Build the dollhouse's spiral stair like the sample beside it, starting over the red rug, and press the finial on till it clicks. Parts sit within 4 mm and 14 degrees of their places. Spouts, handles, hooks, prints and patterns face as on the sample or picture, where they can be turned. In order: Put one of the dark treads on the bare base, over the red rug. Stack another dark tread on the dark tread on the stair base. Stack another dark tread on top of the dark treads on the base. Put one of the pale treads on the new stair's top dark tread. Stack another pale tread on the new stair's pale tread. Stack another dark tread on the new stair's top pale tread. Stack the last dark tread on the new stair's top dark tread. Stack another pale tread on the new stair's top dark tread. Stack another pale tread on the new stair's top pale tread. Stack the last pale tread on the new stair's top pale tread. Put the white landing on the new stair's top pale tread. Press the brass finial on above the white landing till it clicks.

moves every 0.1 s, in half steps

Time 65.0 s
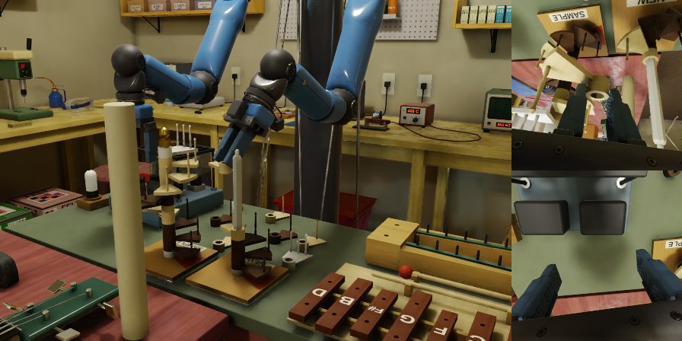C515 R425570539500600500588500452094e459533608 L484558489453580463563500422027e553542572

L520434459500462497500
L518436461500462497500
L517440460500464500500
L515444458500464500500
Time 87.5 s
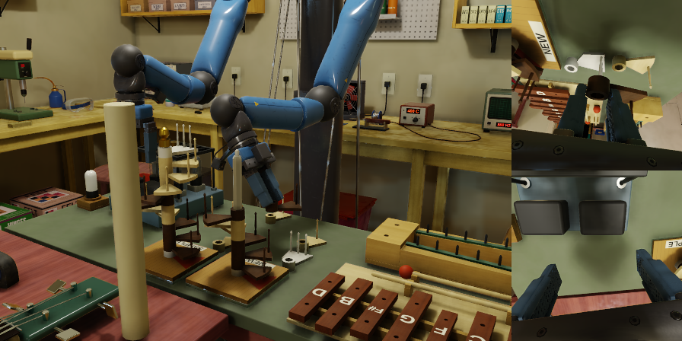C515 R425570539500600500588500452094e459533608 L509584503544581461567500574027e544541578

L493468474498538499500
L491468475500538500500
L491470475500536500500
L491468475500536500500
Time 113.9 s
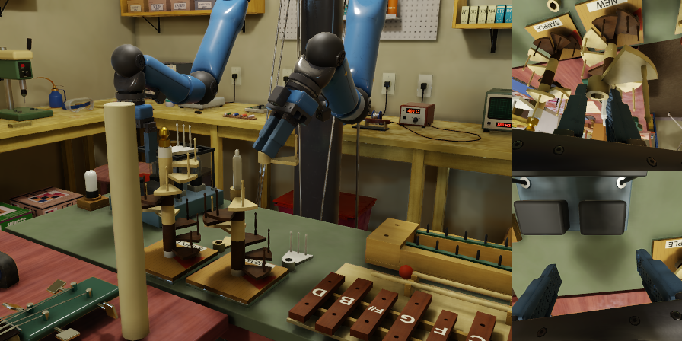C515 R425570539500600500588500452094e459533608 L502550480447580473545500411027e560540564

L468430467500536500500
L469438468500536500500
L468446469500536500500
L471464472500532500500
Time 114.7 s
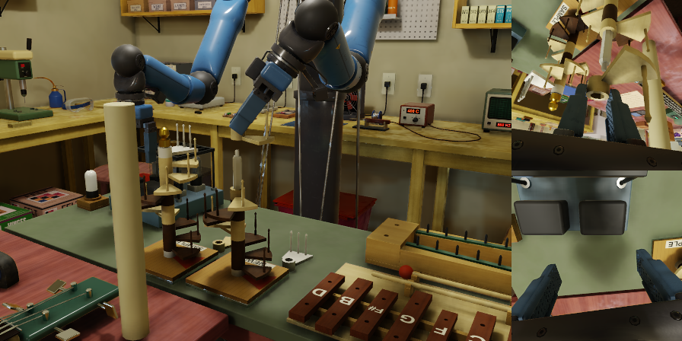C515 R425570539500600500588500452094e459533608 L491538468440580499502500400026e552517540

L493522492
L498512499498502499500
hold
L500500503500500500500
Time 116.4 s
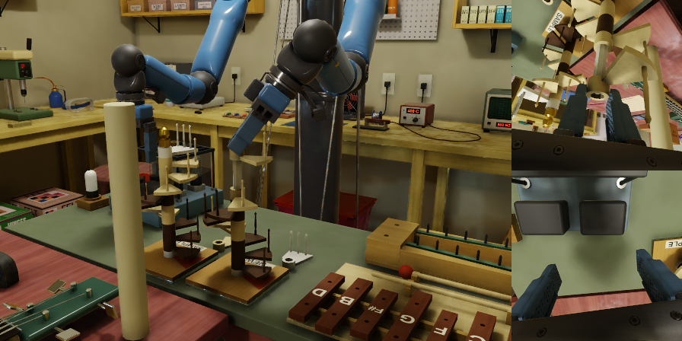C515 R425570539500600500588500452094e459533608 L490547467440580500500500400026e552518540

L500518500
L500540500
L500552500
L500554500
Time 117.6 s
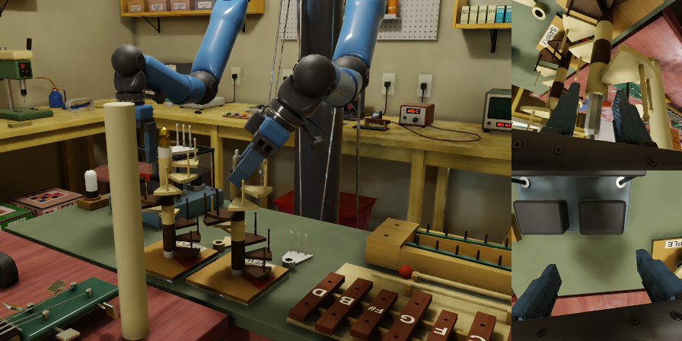C515 R425570538500600500588500452094e459533608 L490561467440580500499500400042e553520542

hold
hold
hold
L511476499
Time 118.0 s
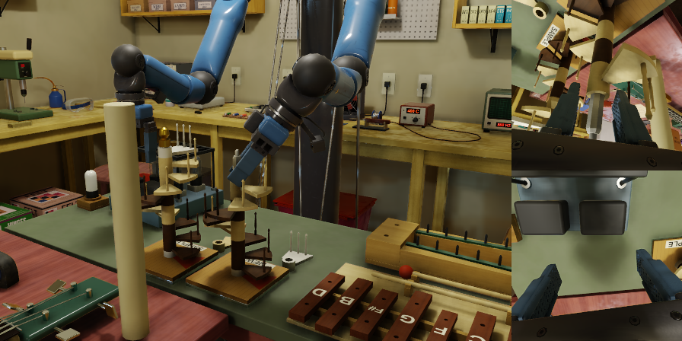C515 R425570539500600500588500452094e459533608 L490561467440580500499500400042e553520542

L521450499500498500500
L532424502500494500500
L538408507500490500500
L540404511500482500500
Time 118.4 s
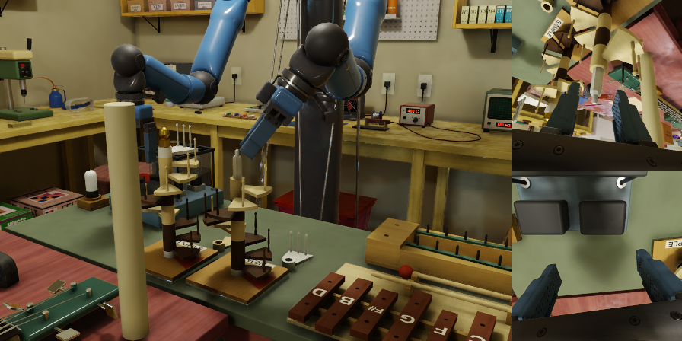C515 R425570539500600500588500452094e458533608 L496545467440580497504499400042e556521542

L540412517500474500500
L530444526502468501500
L513484538503464500500
L494530549501464498500
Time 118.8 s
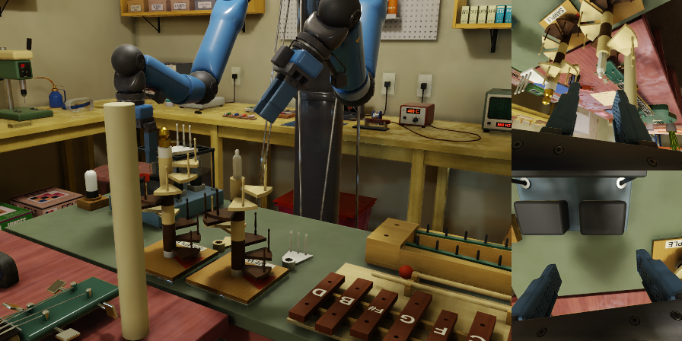C515 R425570539500600500588500452094e459533608 L503533473442580484527500404042e558528548

L484566556500466500500
L475584557500470500500
L474588556500474500500
L472590552500478500500
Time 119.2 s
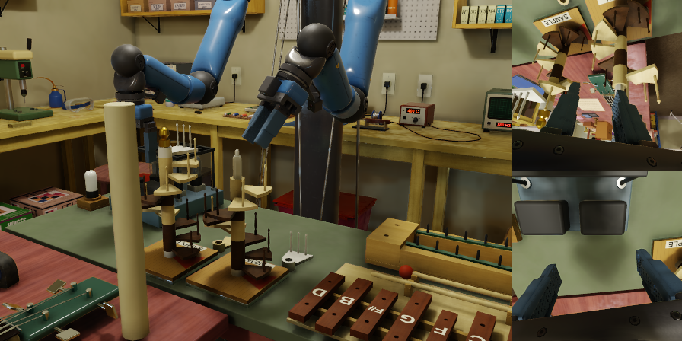C515 R425570539500600500588500452094e458533608 L498550485448580471549500413042e558541566

L473590550500478500500
L472588552500476500500
L469586555500472500500
L469586555500468500500
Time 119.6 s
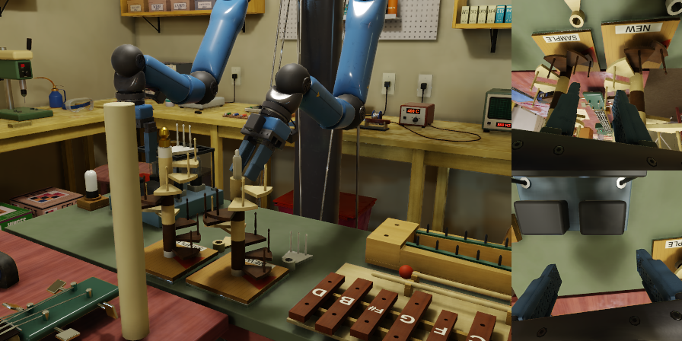C515 R425570538500600500588500452094e459533608 L491570497455580461565500424042e561547583

L469584552500468500500
L470588545500472500500
L471590533500476500500
L478576515502484501500
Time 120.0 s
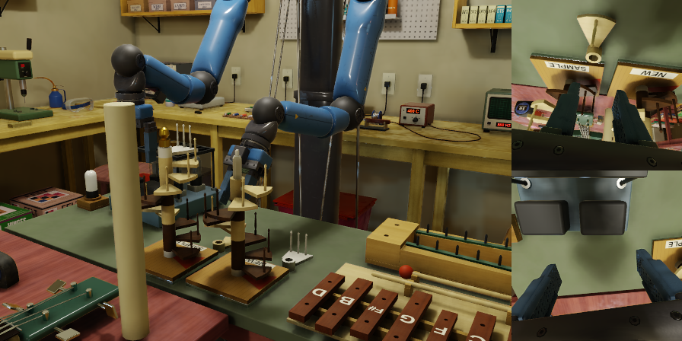C515 R425570539500600500588500452094e459533608 L485590506465580452580499440042e562550591

L483552502502492501500
L491526498
L498508499
hold
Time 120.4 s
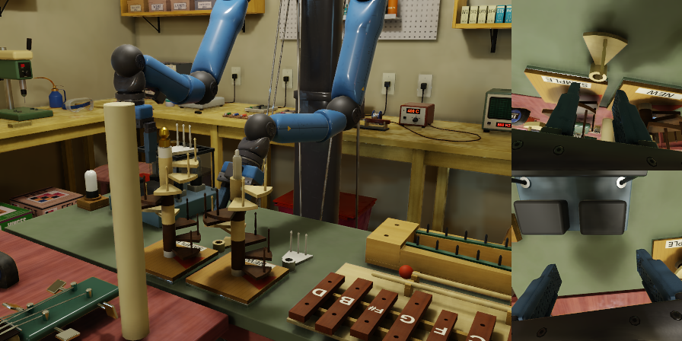C515 R425570538500600500588500452094e459533608 L482597506466581451582500443042e560549590

hold
L495516493
L488534486
L485544478
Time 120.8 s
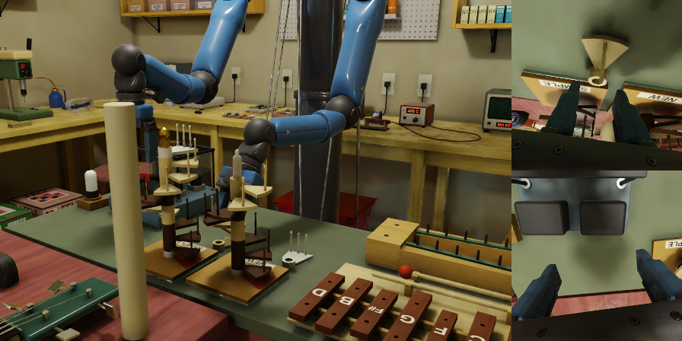C515 R425570539500600500588500452094e459533608 L481601505466581451582500443042e558548589

L485546478
L488536483
L493522489
L498510496
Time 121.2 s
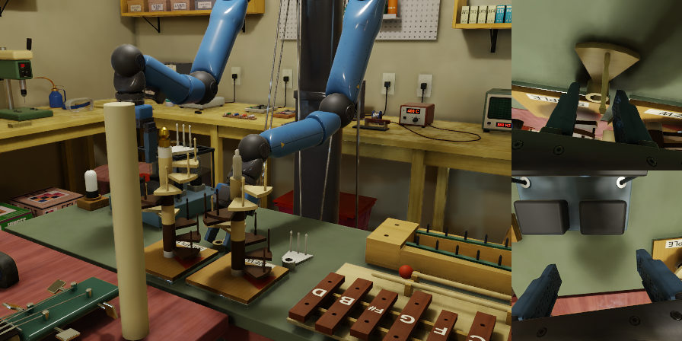C515 R425570538500600500588500452094e459533608 L478609501466581451582500443042e554546584

hold
hold
L499498502500500500477
hold
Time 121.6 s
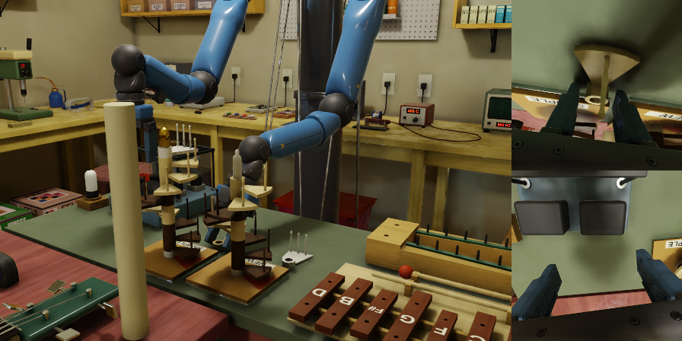C515 R425570539500600500588500452094e459533608 L478610501466581451582500443042e554546584

hold
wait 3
L500500500500500500493
L500500500500500500504
hold
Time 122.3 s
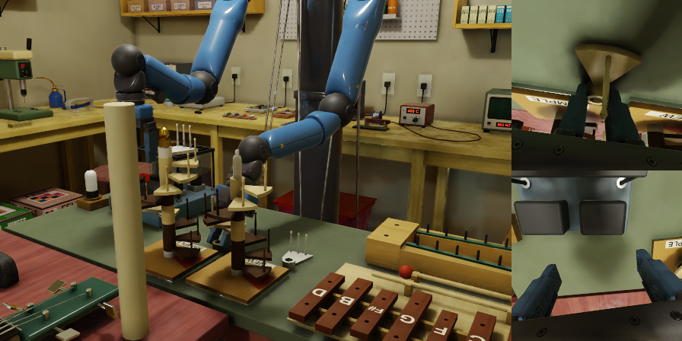C515 R425570539500600500588500452094e459533608 L478610501466581451582500443025e554546584

hold
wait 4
L501478498
L502452497500502500500
L503428490500508500500
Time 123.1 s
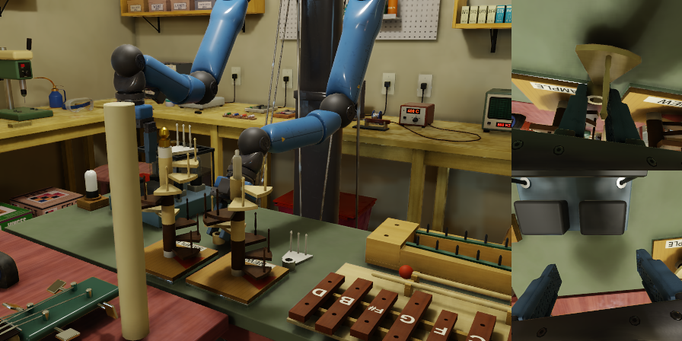C515 R425570539500600500588500452094e459533608 L478603500465581452581500442025e555547585

L505414484498514499500
L507406475500520500500
L511408467500524500500
L513410464500528500500
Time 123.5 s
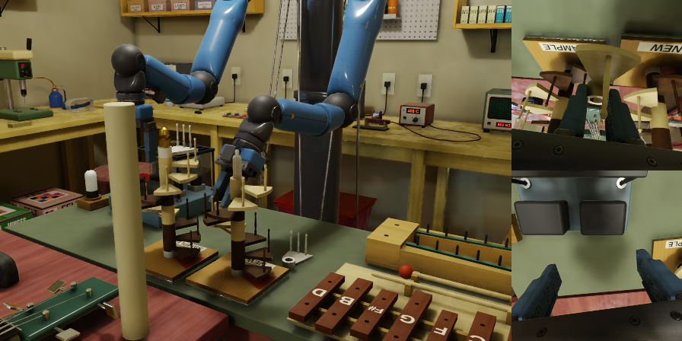C515 R425570539500600500588500452094e459533608 L480585495459580457573500431025e556546581

L515410466500530500500
L519408467500530500500
L519408467500530500500
L516410467500528500500
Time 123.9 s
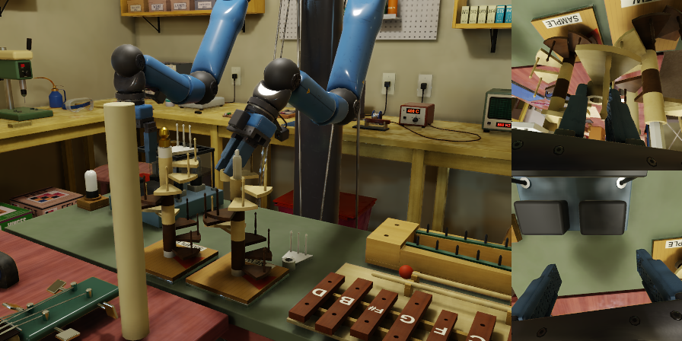C515 R425570539500600500588500452094e459533608 L484562487449580469552500415025e554542571

L515410466500528500500
L514412460500528500500
L515418456500528500500
L514432450500526500500
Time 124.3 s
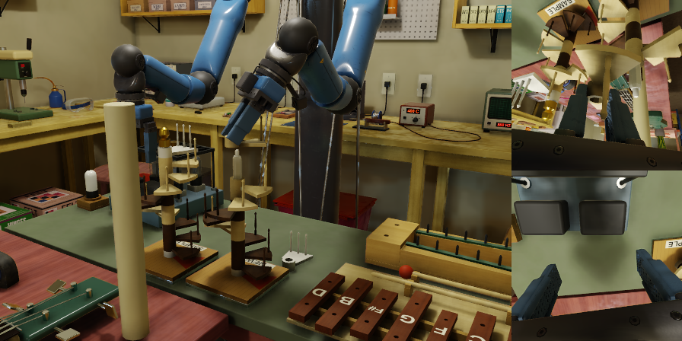C515 R425570539500600500588500452094e459533608 L488543477444580480533500406025e552533556

L514448447500526500500
L510478452500522500500
L508504461500516500500
L504518475500510500500
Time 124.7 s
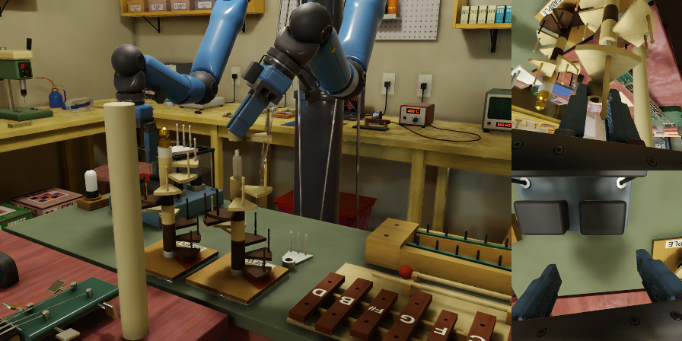C515 R425570538500600500588500452094e459533608 L490540468441580489518500402025e552522544

L503520490
L501512498
hold
hold
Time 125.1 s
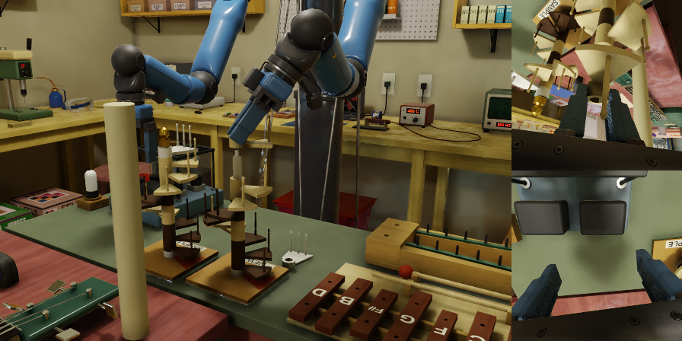C515 R425570539500600500588500452094e459533608 L490542467441580490517500401025e552521543

L500508500
L501516498500498500500
L501518498
L500518500
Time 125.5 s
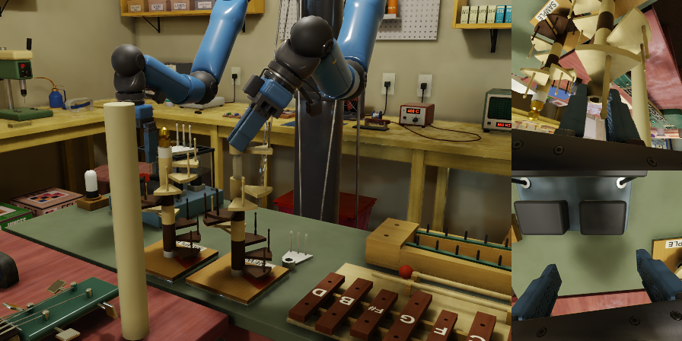C515 R425570539500600500588500452094e459533608 L490545467441580489518500402025e552522544

L502516501
L502510501
L500506500
hold
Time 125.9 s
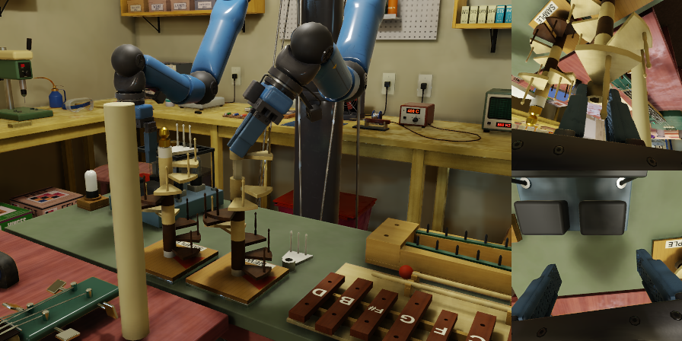C515 R425570539500600500588500452094e459533608 L490548467441580489518500402025e553523544

L500500500
hold
L500502500
L500522500
L500542500
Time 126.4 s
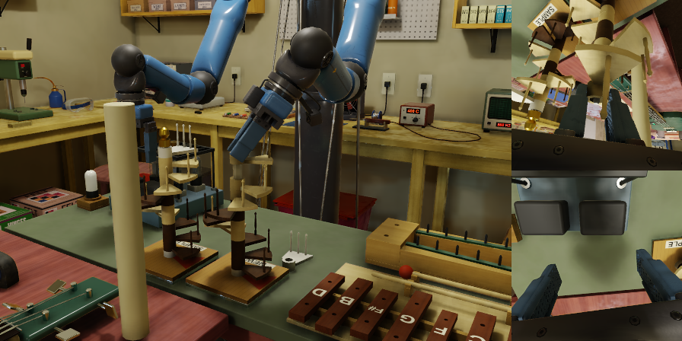C515 R425570539500600500588500452094e459533608 L490552467442580489518500402025e553523545

L500542500
L500530500500500500517
L500516500
hold
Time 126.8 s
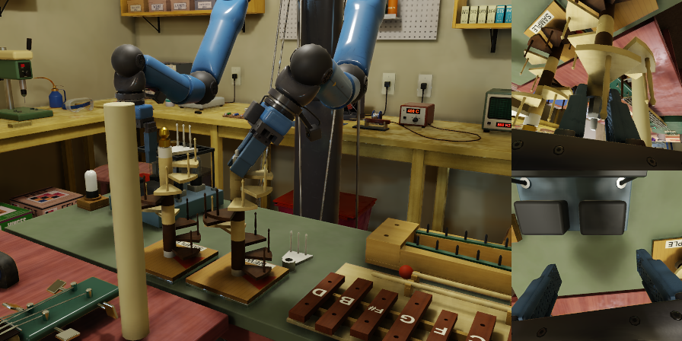C515 R425570539500600500588500452094e459533608 L490557467441580489518500402031e553525546

hold
hold
hold
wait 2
L510476503
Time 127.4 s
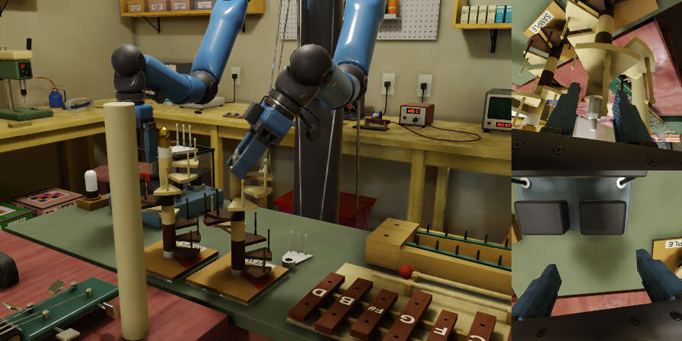C515 R425570539500600500588500452094e459533608 L490557467441580489518500402042e553525546

L522452505
L541434510500496500500
L558432513500492500500
L575472518500484500500
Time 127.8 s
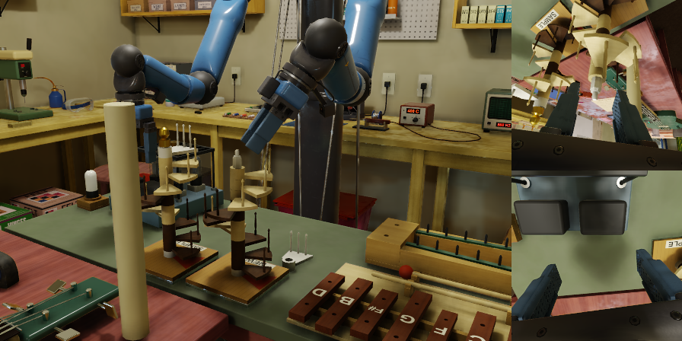C515 R425570539500600500588500452094e459533608 L499544468442580487521500402042e557527547

L582522522500480500500
L575562524500480500500
L561580526500484500500
L546590529501486498500
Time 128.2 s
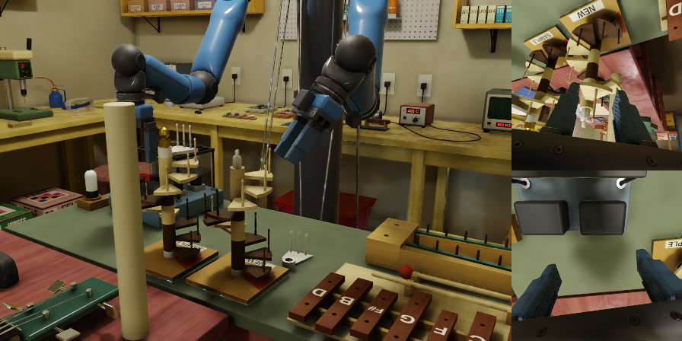C515 R425570539500600500588500452094e459533608 L515555474444580479535499406042e565538558

L535594533501486498500
L527598534500486500500
L522600530500486500500
L517602526500486500500
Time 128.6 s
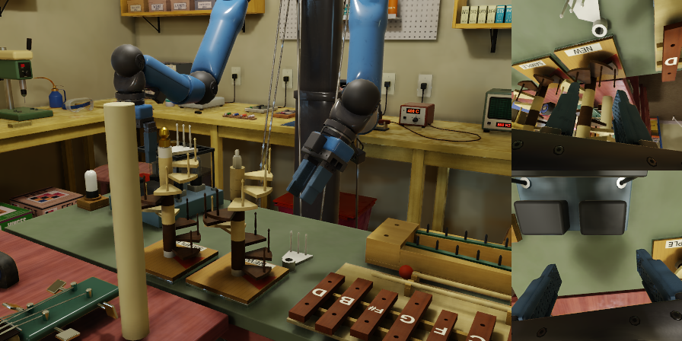C515 R425570539500600500588500452094e459533608 L521577481447581473545500411042e570545573

L509598520500488500500
L500578510500492500500
L492554501500496500500
L493528499500498500500
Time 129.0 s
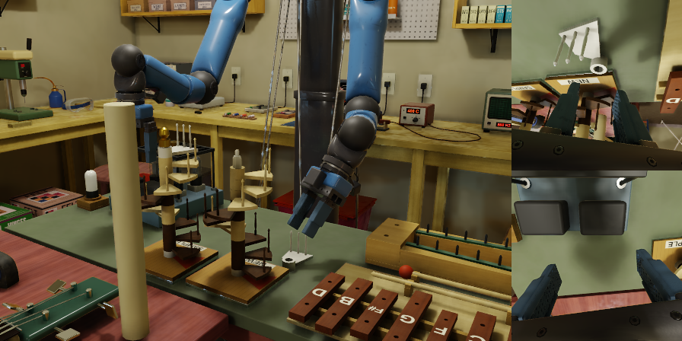C515 R425570539500600500588500452094e459533608 L522595483449580470551500414042e571548579

hold
hold
hold
hold
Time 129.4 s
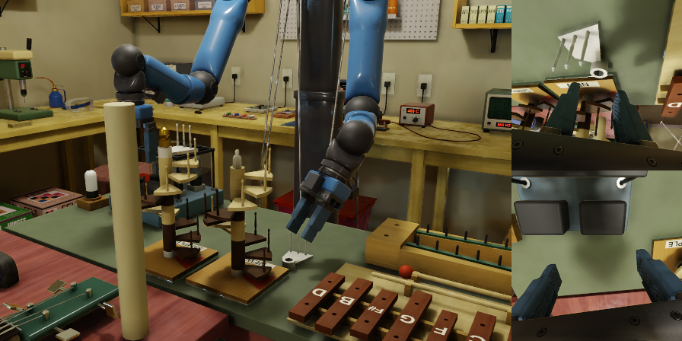C515 R425570539500600500588500452094e459533608 L521596483449580470551500414042e570548579

L491516495
L483534489
L478546485
L478548485
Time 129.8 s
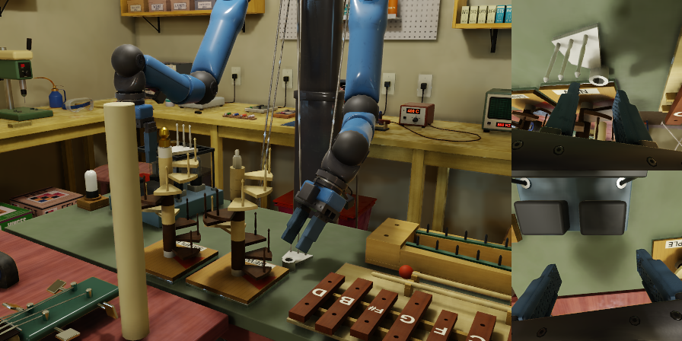C515 R425570539500600500588500452094e459533608 L518602481449580470551500414042e569546576

L482538491
L489522494
L496510499
hold
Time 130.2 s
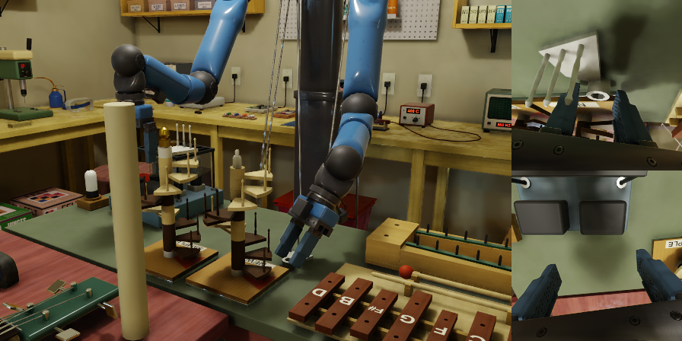C515 R425570539500600500588500452094e459533608 L515608479449580470551500414042e567545573

hold
L500498500500498500476
hold
hold
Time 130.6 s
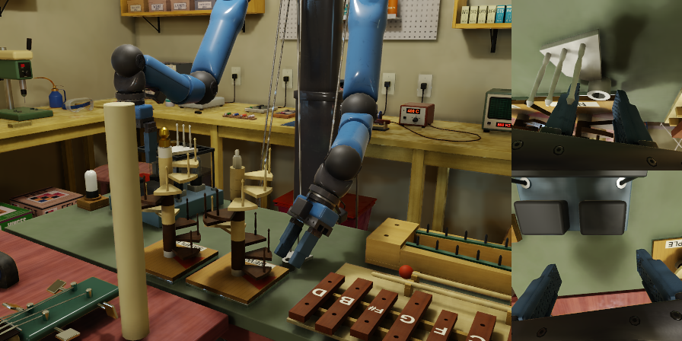C515 R425570539500600500588500452094e459533608 L515608480449580469552500414042e567545573

hold
hold
hold
hold
hold
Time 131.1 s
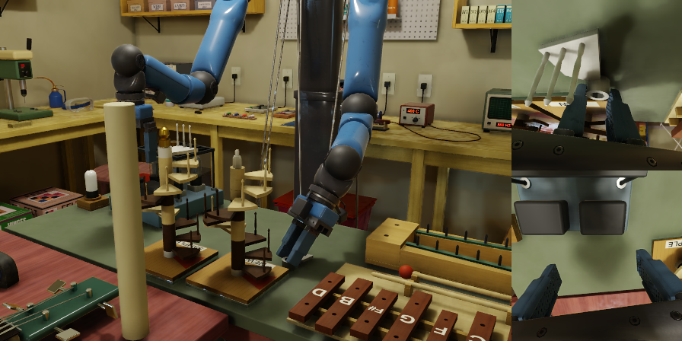C515 R425570539500600500588500452094e459533608 L515608480449580469552500414027e567545573

L500478500
L499454502
L495430503
L491412508
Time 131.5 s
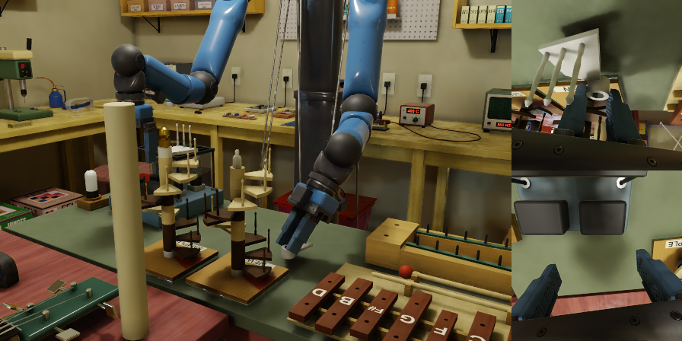C515 R425570538500600500588500452094e459533608 L515599480449580469552500415027e568546574

L487402510
L484402513500502500500
L482402513
L482404513
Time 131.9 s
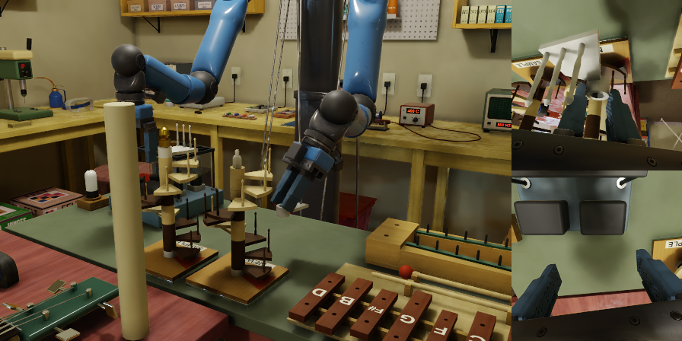C515 R425570539500600500588500452094e459533608 L512577483449580469552500414027e567546575

L481404511500502500500
L478404508500504500500
L473406496
L465410483502504501500
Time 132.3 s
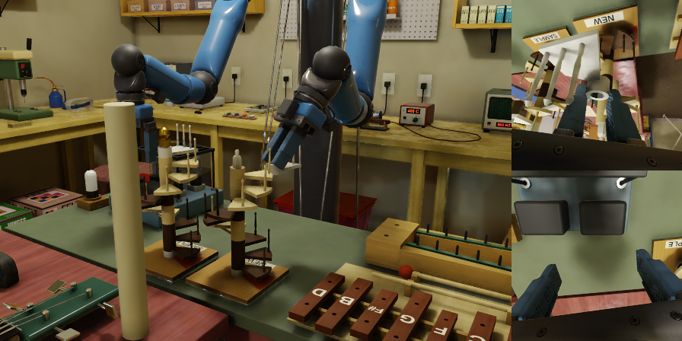C515 R425570539500600500588500452094e459533608 L508559484449580470550499414027e563543569

L460416470500506500500
L456424460500506500500
L452440451500506500500
L451456449500508500500
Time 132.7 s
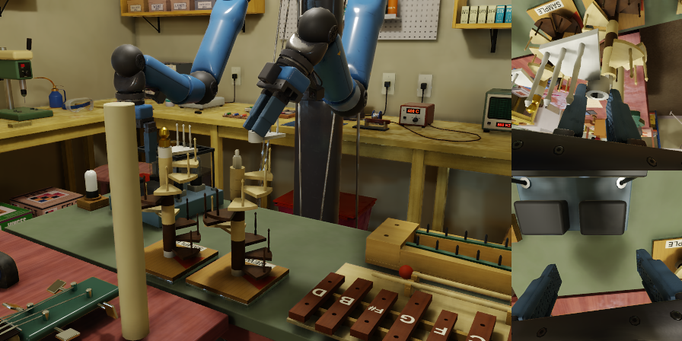C515 R425570539500600500588500452094e459533608 L498541477448581472547500412027e555533555

L460482453500508500500
L473506463500506500500
L485518478
L493520489499502502500
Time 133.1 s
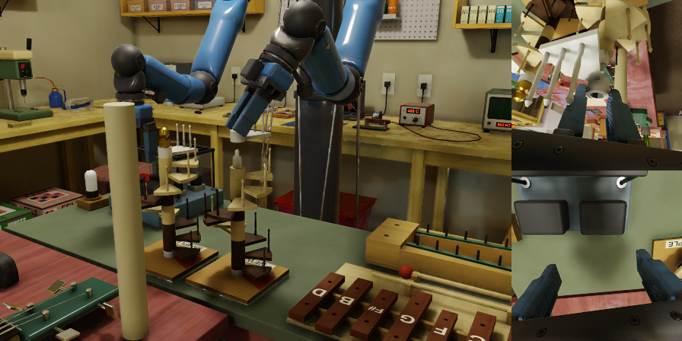C515 R425570538500600500588500452094e459533608 L490539467447581476542500409027e551525548

hold
L502504501
hold
hold
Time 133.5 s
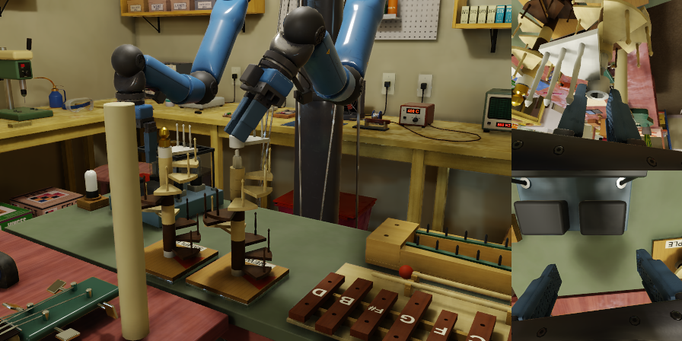C515 R425570539500600500588500452094e459533608 L490541467446580476541500409027e551526548

L500506500500498500500
L501516498500496500500
L501520498
L500518500
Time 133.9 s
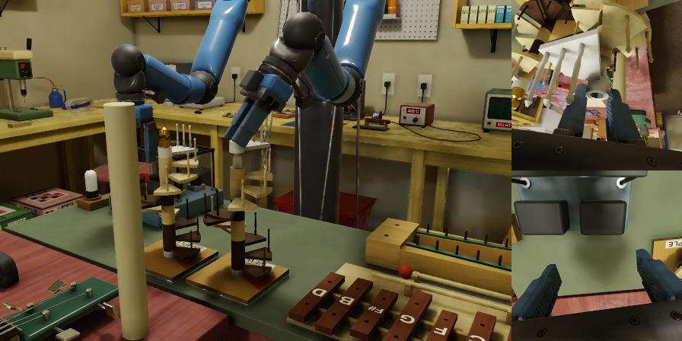C515 R425570539500600500588500452094e459533608 L490543466446580475543500410027e552527549

L502516501
L502512501
hold
L500500500
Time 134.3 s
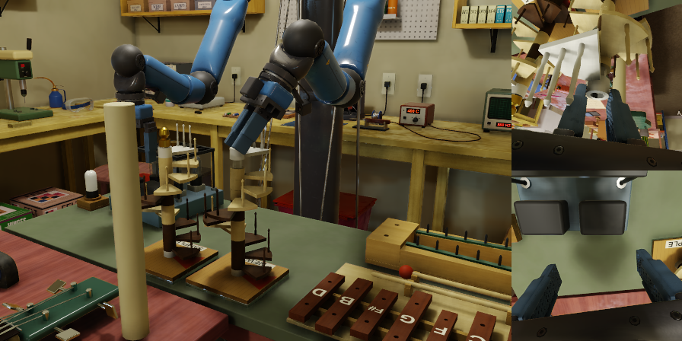C515 R425570539500600500588500452094e459533608 L490547466446581475543500410027e552527550

hold
hold
L500508500
L500518500
L500520500
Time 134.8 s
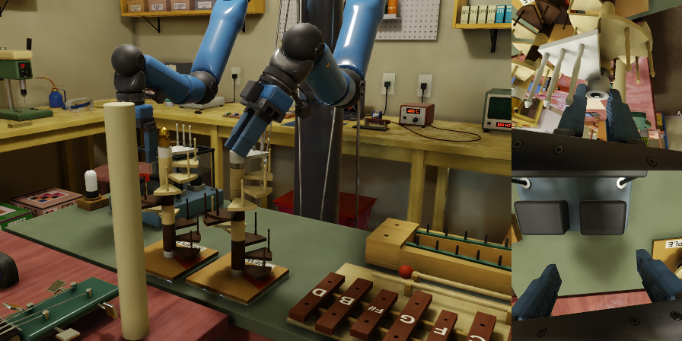C515 R425570539500600500588500452094e459533608 L490549466446580475543500410027e552528550

L500516500500500500516
hold
hold
hold
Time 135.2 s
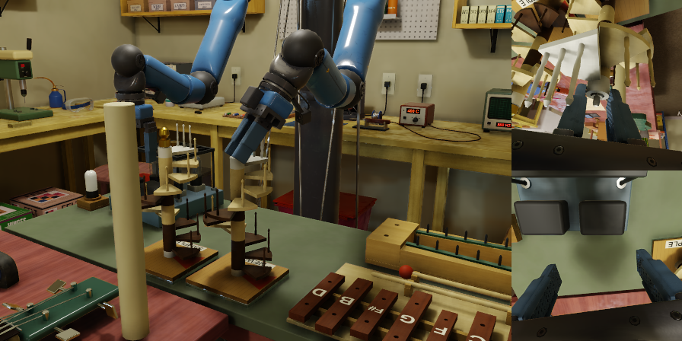C515 R425570539500600500588500452094e459533608 L490551466446580475543500410033e552528551

hold
L500500503
hold
hold
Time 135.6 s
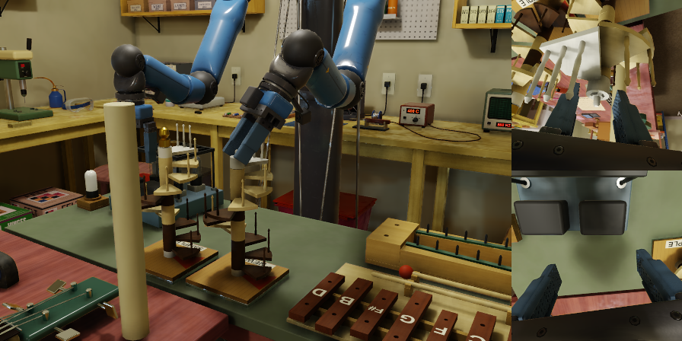C515 R425570539500600500588500452094e459533608 L490551466446580475543500410043e552529551

hold
L506478502
L508454506500500497500
L494432511503500492500
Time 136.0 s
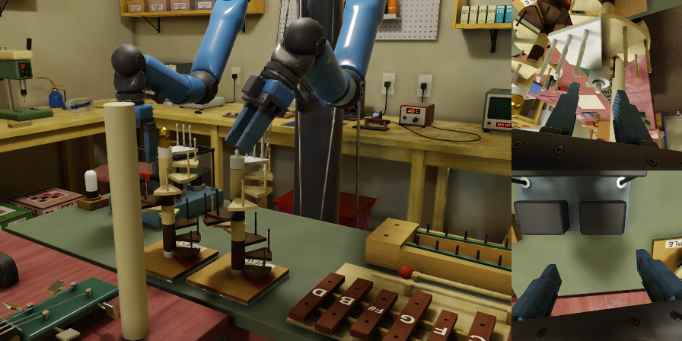C515 R425570538500600500588500452094e459533608 L491544467448581475543500410043e552528550

L475428519507500488500
L453462537508500483500
L441508558509502479500
L457534576508502481500
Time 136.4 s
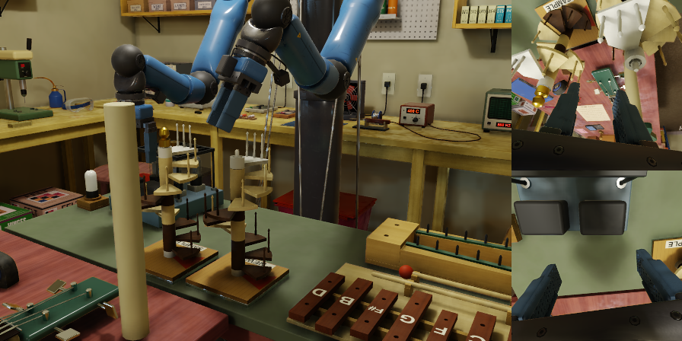C515 R425570539500600500588500452094e459533608 L481539477459589480542500409043e543522549

L483544589507502485500
L502550594506502489500
L511550593505504491500
L516550592503504492500
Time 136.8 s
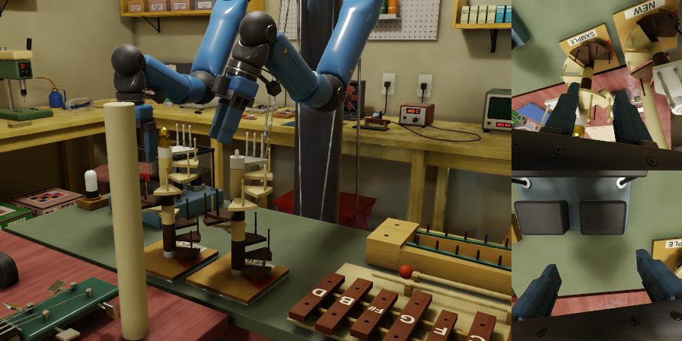C515 R425570539500600500588500452094e458533608 L481550498466593484541499409043e543532561

L517548591503502492500
L519548592505502494500
L519548592505502494500
L520548590503502492500
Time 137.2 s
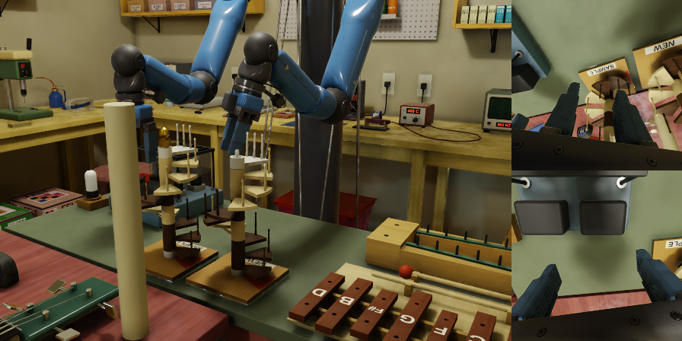C515 R425570539500600500588500452094e459533608 L485561518471595487540500408043e549542576

L520548590502502494500
L519546592503502492500
L515546594505502491500
L505548593506502489500
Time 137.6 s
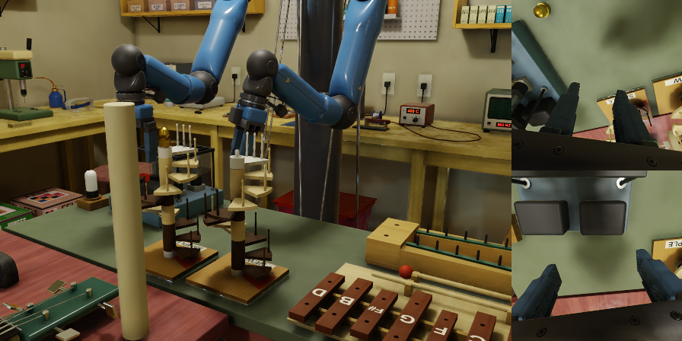C515 R425570539500600500588500452094e458533608 L489572539477597490538499408043e557548590

L499550591506502487500
L497552590506502487500
L499556588507502488500
L501562582506502489500
